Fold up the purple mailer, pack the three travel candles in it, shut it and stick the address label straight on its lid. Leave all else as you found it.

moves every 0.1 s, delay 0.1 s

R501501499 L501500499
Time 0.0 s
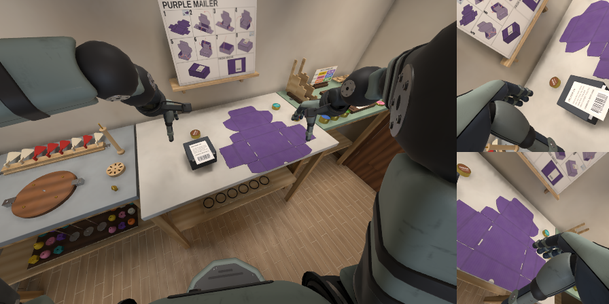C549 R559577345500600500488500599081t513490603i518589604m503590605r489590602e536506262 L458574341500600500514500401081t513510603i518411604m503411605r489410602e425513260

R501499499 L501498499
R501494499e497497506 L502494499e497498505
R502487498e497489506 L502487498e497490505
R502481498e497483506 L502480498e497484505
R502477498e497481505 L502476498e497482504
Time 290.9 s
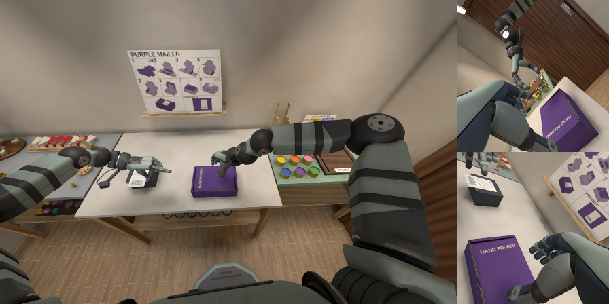C548 R491627340483598492443497582059t513503605i518575605m503575605r489576603e576553309 L432626332544590505411544491060t512511603i513413605m505463562r492466556e384571264

R510506505502493499500t499506500i500493500m500493500r500494500 L482510492505486494500t500489502i500507501
R511508506502491498500t500509500i500490500m500490500r500491500 L476514489506482493500t500487501i500509500
R511508507502491498500t500511500i500489500m500489500r500490500 L476513490506482493500t500489500i500507499
R511509508502491498500t500510500i500495500m500495500r500495500 L476513490506483493500t500491499i500505498
R512509508502491499500t500503500i500495500m500495500r500495500 L477514491506483493500t500491499i500505499
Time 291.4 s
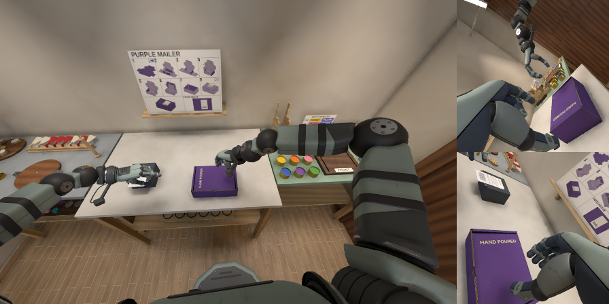C548 R495631344487599493433497574038t513513605i518564605m503564605r489566603e579555309 L422632329549584524420554473038t513495605i513426606m505463562r492466556e378578250

R512509507502490498500t500503500r500496500 L478514491506483493500t500490500i500507500
R512508507502490498500t500506498i500495499m500497499 L478513491506483492500t500496500
R511508507502491498500t500501500i500499500m500499500 L477513490507482492500t500497500i500505500
R511508508502491498500t500500501 L477513490507482493500t500498500i499505500
R511509507502491498500t500498500 L478513491507483493500t500497500i500505500
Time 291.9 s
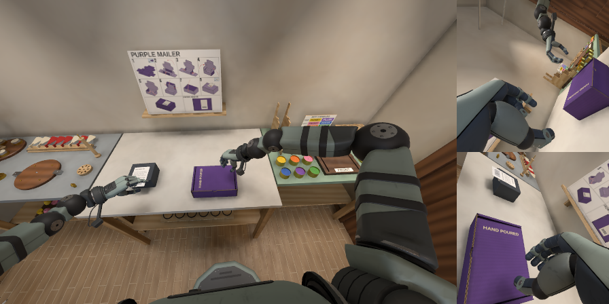C548 R501636348492599494421497561029t513519604i518560605m503560605r489561603e582557309 L410639325548573548439567458025t512486604i513434605m505463562r492466556e375582236

R512509507502491498500 L478513492506483493500t500501500i500501500
R511509507502491499500 L479514491506482492500t500498500i500503500
R511508507502491499500 L479513491507482492500t500499500i500501500
R511508507502491498500 L479513491507483493500t500499500
R511508507502491498500 L478513491507483493500i500499500
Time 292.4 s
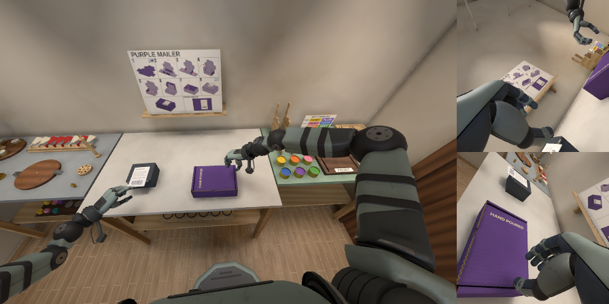C548 R507641353496600497411498546030t513518604i518560605m503560605r489561603e582560309 L397647321537560571465580450021t513484604i513437605m505463562r492466556e376591234

R511509507502491498500 L479514492507483493500
R511509507502490498500 L481517496507483493500
R511508507502490498500 L488523508505486494500e517539507
R511508506501492498500 L495527518504490496500e522543509
R508505504501495499500 L499520514502494498500
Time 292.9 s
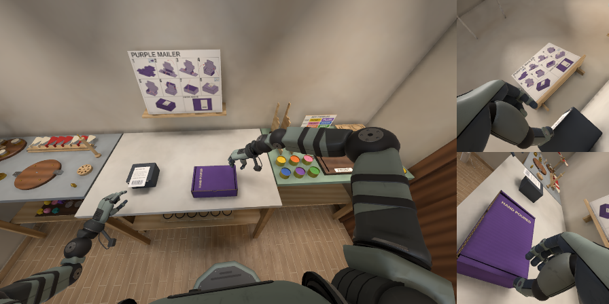C548 R512645357499600500405499531030t513518604i518560605m503560605r489561603e581562310 L388656322525550583486587452022t513484604i513437605m505463562r492466556e381604236

L501507506
hold
hold
L503500517
L505502533500499500500
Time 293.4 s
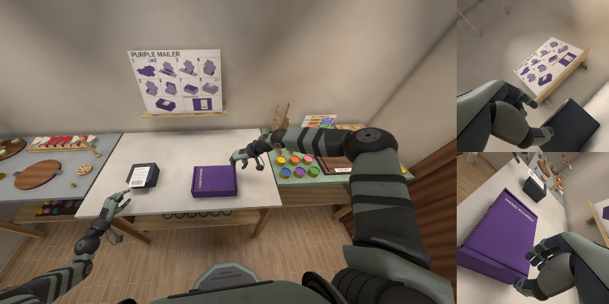C548 R513646357500600500404500529030t513518604i518560605m503560605r489561603e581562310 L388660325522549585488587453022t513484604i513437605m505463562r492466556e385611238

L506501535500498500500
L505500525
L505499517
L505499513
L503499507
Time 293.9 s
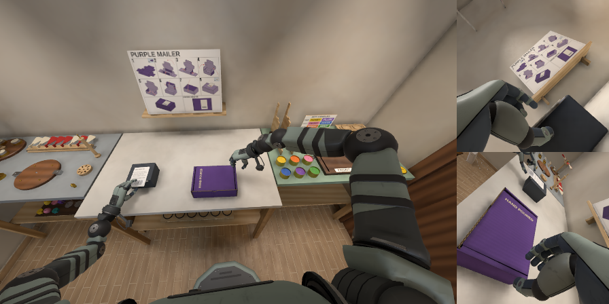C548 R513646357500600500404500529030t513518604i518560605m503560605r489561603e581562310 L390660340521549585489587453022t513484604i513437605m505463562r492466556e390615246

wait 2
L501499499
Lt500499500i500502500
Lt500495500i500505500
hold
Lt500496500i500505500
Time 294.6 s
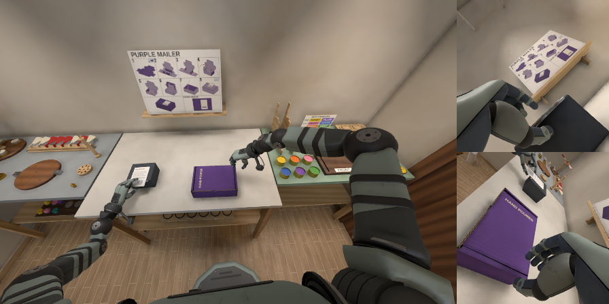C548 R513646357500600500404500529030t513518604i518560605m503560605r489561603e581562310 L390661341521549585489587452017t513481604i513440605m505463562r492466556e391616247

Lt500496500i500505500
Lt500496500i500505500
Lt500496500i500505500
Lt500496500i500505500
Lt500496500i500506500
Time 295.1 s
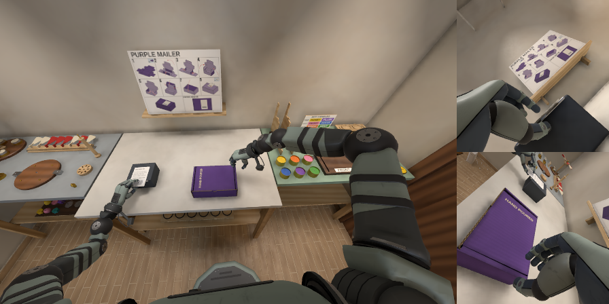C548 R513646357500600500404500529030t513518604i518560605m503560605r489561603e581562310 L390661341521549585489587452008t513476604i513447606m505463562r492466556e391616247

Lt500496500i500506500
Lt500496500i501506500
Lt500496500i501506500
Lt500495500i501506499
Lt499495500
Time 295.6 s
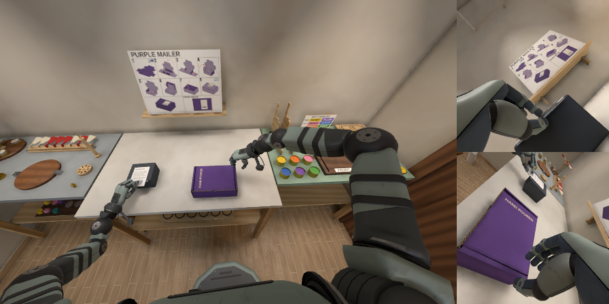C548 R513646357500600500404500529030t513518604i518560605m503560605r489561603e581562310 L390661341521549585489587453000t513470605i514455606m505463562r492466556e391616247

Lt500499499
Lt501490496i502513495m500500499r500500499
Lt502481491i504523489m500500497r500500497
L501499499t503475488i506528484
Lm500500497
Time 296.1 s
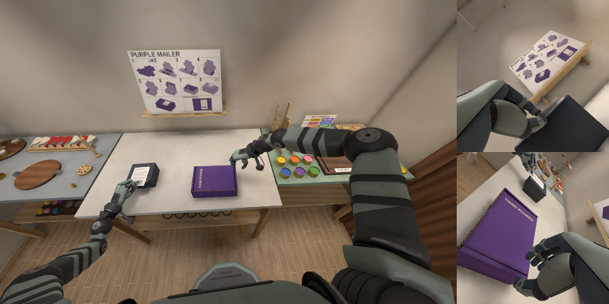C548 R513646357500600500404500529030t513518604i518560605m503560605r489561603e581562310 L390660341520548585489588453000t513467604i514458605m505463560r492466553e390616247

Lm500500497r500500498
Lr500500498
Lm500500497r500500498
Lr500500498
Lm501500498r500500498
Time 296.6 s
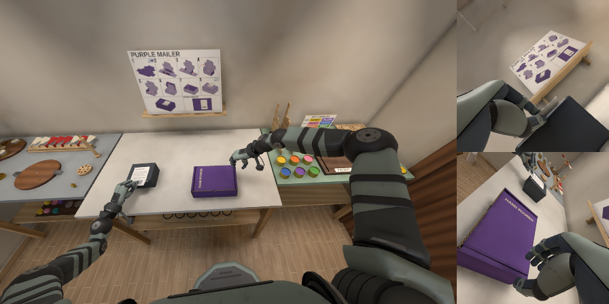C548 R513646357500600500404500529030t513518604i518560605m503560605r489561603e580562310 L390660341520548585489588453000t513466603i514458605m505463555r492466550e390616247

Lm501500498r500499498
hold
hold
Lm500499499r500499498
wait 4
L501500498
L501493498
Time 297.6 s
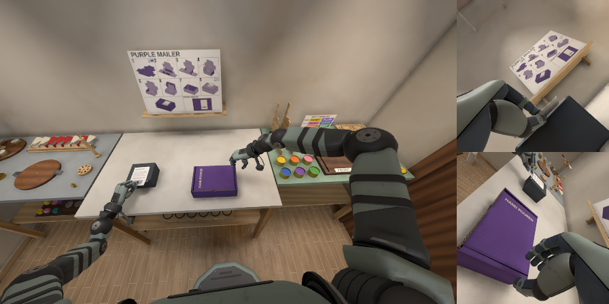C548 R513646357500600500404500529030t513518604i518560605m503560605r489561603e581562310 L390660341520548585489588453000t513466603i514458605m506462553r492464547e390616247

L501484497
L500469494499500501500
L499457492498500501500
L499448491497501501500
L503447491496501501500
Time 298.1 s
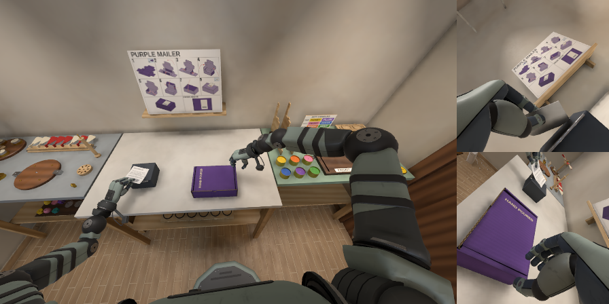C548 R513646357500600500404500529030t513518604i518560605m503560605r489561603e581562310 L390647339520550584489586451000t512465603i514458605m506462553r492464547e380598241

L520457494496499498500
L539471499496497495500
L552485504495497493500e500499499
L556493507495497493500e503509507
L557497507496496493500
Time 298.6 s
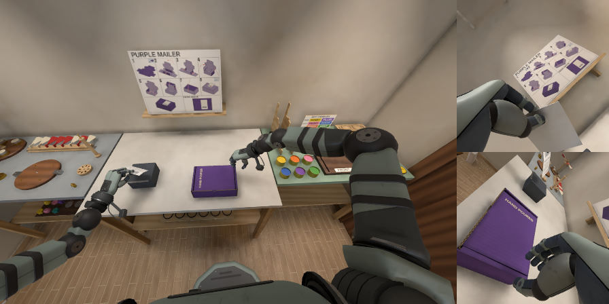C548 R513646358500600500404500529030t513518604i518560605m503560605r489561603e581562310 L405631339520556581497583444000t512464603i514458605m506462553r492464547e376589236

L557496507496496492500
L557497507495496492500
L557497507495496492500t505479489r500499500
L556497507496495493500
L556497507496495493500e526534533
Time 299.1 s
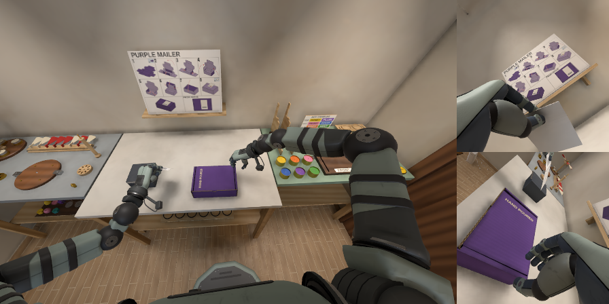C548 R513646357500600500404500529030t513518604i518560605m503560605r489561603e581562310 L431631343522559578511578438000t512464603i514458605m506462553r492464547e380598245

L556497507496496492500e532536534
L556497507495496492500e539536535
L556497507495495493500e546535535
L556497507495495493500e554534533
L556497507496495492500
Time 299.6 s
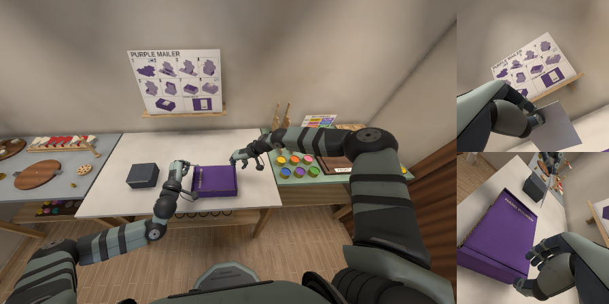C548 R513646357500600500404500529030t513518604i518560605m503560605r489561603e581562310 L460629347524562575526570434000t512464603i514458605m506462553r492463547e398615263

L555500506496496492500e562526525
L546510505497496494500e556527509
L534521504497497496500e543523498
L518518501
L506506500
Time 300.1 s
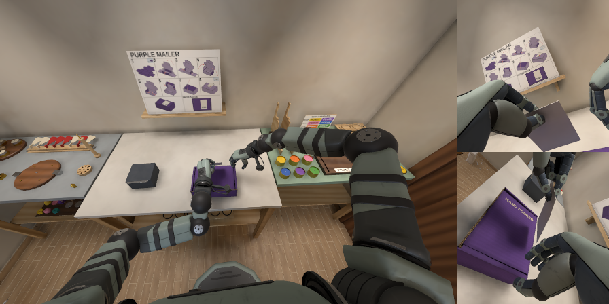C548 R512646357500600500404500529030t513518604i518560605m503560605r489561603e580562309 L485633351526564572538562431000t512464603i514458605m506462553r492463547e425630271

L500500499500500499500
L499499499
hold
hold
hold
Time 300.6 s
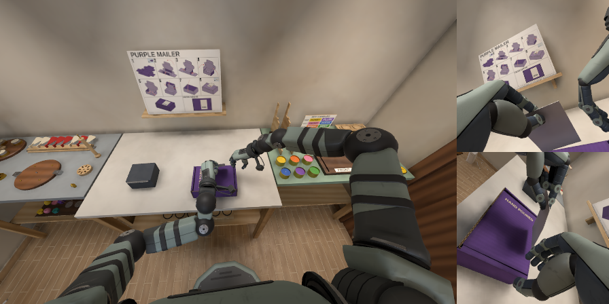C548 R513646357500600500404500529030t513518604i518560605m503560605r489561603e580562310 L487635352526564572539561431000t512464603i514458605m506462553r492463547e427630271

L498499499
Lt506480490i506527484
hold
hold
L501504499506502503500
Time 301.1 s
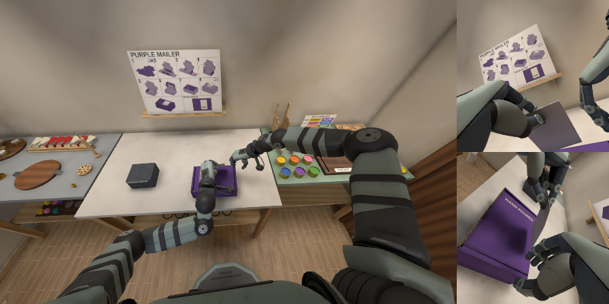C548 R513646357500600500404500529030t513518604i518560605m503560605r489561603e580562310 L486635352526564572539561431000t513465603i514459605m506462553r492463547e427630271

L502509498511504505500
L502512498511505506500
L501510498508504504500
L500509499505502502500
R498500499 L500510498502501501500
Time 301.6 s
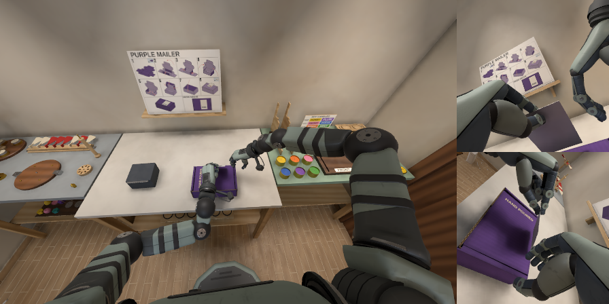C548 R513646357500600500404500529030t513518604i518560605m503560605r489561603e580562310 L487639352526556579531572438000t513465603i514459605m506462553r492463547e425631270

R492502500499498498500 L501511493
R484504501498495496500 L500512489501500500500
R480505502497494495500 L500514487502500500500e503509489
R479505503497494495500 L499515488502500500500e504511485
R480505502498494495500 L500516489502500500500e505512483
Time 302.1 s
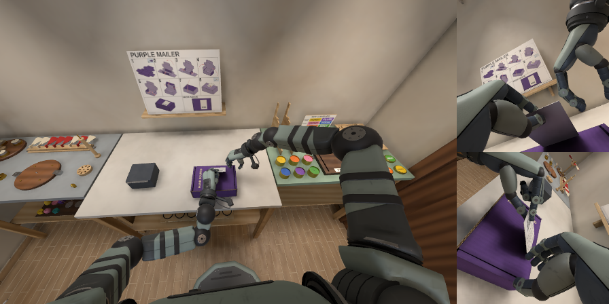C548 R507648358505600497403506522030t513518604i518560605m503560605r489561603e569563313 L487646348527553580529575441000t513465603i514459605m506462553r492463547e426634265

R480505502498494495500 L500516490e505509486
R481505502498494496500 L500517492
R481506502498495496500 L500516495
R480512500499497497500 L500510497
R480516497
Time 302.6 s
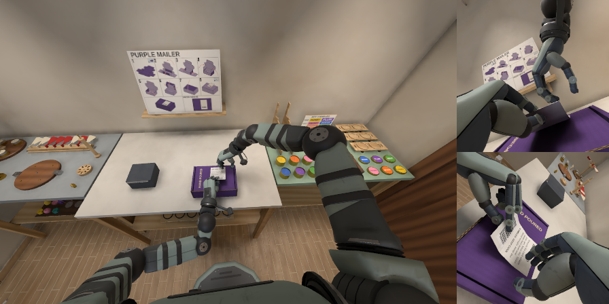C548 R497651360513599494402514512030t513518604i518560605m503560605r489561603e553566315 L488655344527552581529576442000t513465603i514459605m506462553r492463547e428638260

R487516497500500500500 L500500499
R494514498
R498512498
R500510499
R501506499m500501500
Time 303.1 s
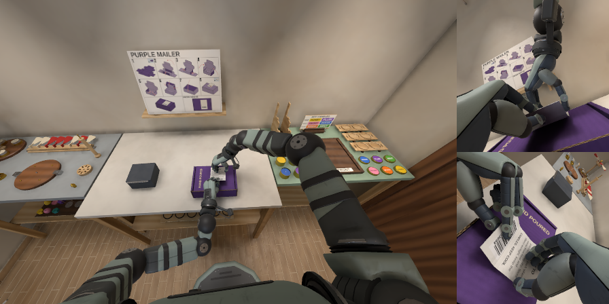C548 R492659359514599494402514512030t513518604i518560605m503560605r489561603e549571315 L488655344527552581529576442000t513465603i514459605m506462553r492463547e428638260

Ri500502500
Rm500503501
Rm500504501
Ri500503501 Lt504484493i504520489
Ri500504501m500505502 Lt501494498i501507497
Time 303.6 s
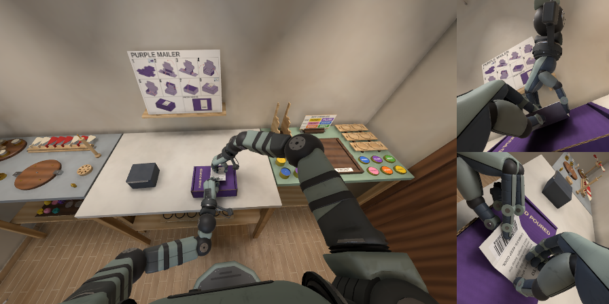C548 R491659360513599495402514512028t513518604i518559605m504558604r489561602e549572316 L488655345527552581529576442000t513465603i514459605m506462553r492463547e428638260

Rr500500499 Lt500501500i500499500
Ri499504501m499505502
Rm499505502 Lt500501500
Ri499504501m499506502 Lt501501500i500500499
Ri500504501r500500501 Lt501503500i500498500
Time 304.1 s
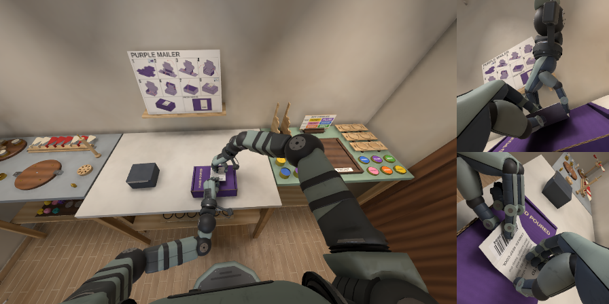C548 R491659360513599494402514512029t513518604i517560605m503559604r489561602e549572316 L487655345527552581529576442000t512467603i514456605m506462553r492463547e428638261

Lt501508500i499491499m500501503r500501502
Ri500505501 Lt501514501i499487500m500500503r500502505
Rm500507503 Lt501516501m500501506r500502505
Ri500505501 Lt502513501i499494501m499500504r500501505
Lt503510500m499499503r500501504
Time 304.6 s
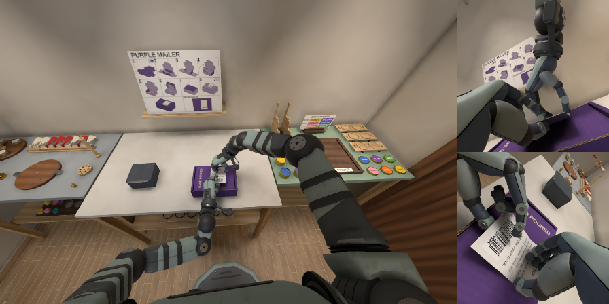C548 R491659360513599494402514512029t513518604i517560605m503559605r489561603e549572316 L487655345526552581529576442014t511480604i513444605m506463558r492466552e428638261

Lm500500502
Ri501505500m500508502 Lt504504500m500500502
Lt504502501r500500501
Lt503500501m500500501
Rm500508503 L501499497t503499501m500500501
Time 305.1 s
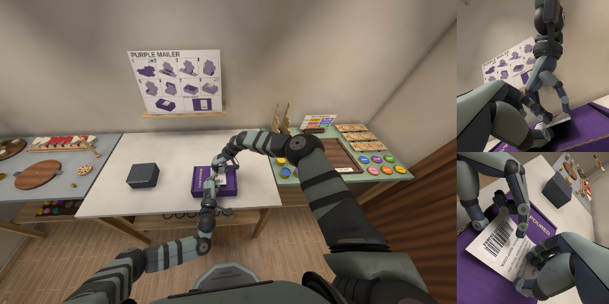C548 R491659360513599495402513512030t513518604i518561605m504560605r489561603e549572316 L487655345526552581529576442020t512486604i513443606m505463561r492466555e428638261

L500499495t499494500
Rt500500501m499508503 L500499491t498493500e500504491
Ri500502501 L500499488t498494500m500501501e500506487
L500498487e500506487
Ri500501501 L500498488e500505489
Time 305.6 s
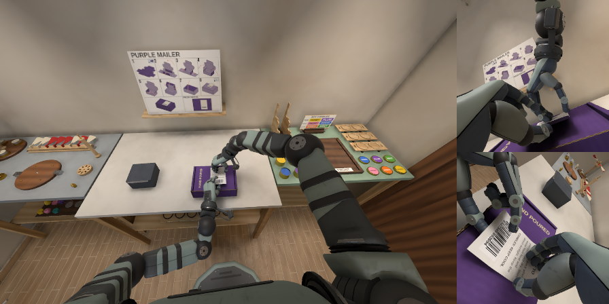C548 R491659360513599495402513512031t513518605i518563606m504560605r489561603e549572316 L488655341527552581529576441013t513479605i513443606m505463562r492466555e428640256

Ri500501500 L500498489e500504490
L500499493e501503493
Ri499500500 Le501501497
Rm499509502
hold
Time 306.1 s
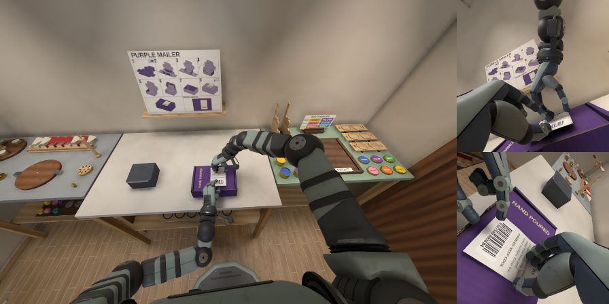C548 R491659360513599495402513512031t513518605i518562606m503560605r489561603e549572316 L488654337527552581529576442012t513478605i513443606m505464562r492466555e428641253

Ri500499500
hold
Rm500509502 L500500501
hold
Ri500499499
Ri500498499 L501500500
hold
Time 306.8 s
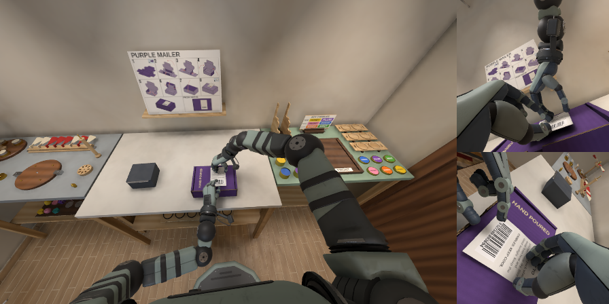C548 R491659360513599495402513512031t513518605i517561605m503561605r489561603e549572316 L488654338527552581529576442012t513478605i513443606m505464562r492466555e428641253

L500500500
Ri500500501 L499501496499501503500
L499504489498504509500
Rm500509503 L498505483497506514500
L498505481496507516500
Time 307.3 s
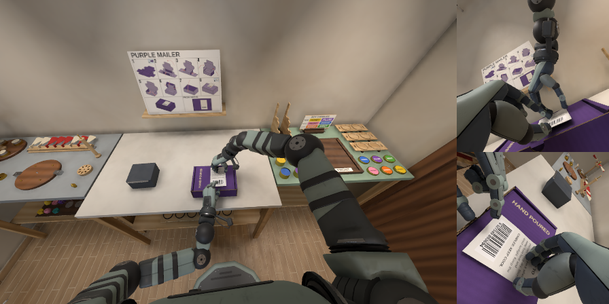C548 R491659360513599495402513512030t513518605i517560605m503561605r489561603e549572316 L488656335525556579521577439012t513478605i513443606m505464562r492466555e426640253

R502504498 L498506482496507516500
L499506482496507516500
Rm499509503 L499511484496507515500
Ri500501499 L499519486496506513500
L499525493497504509500
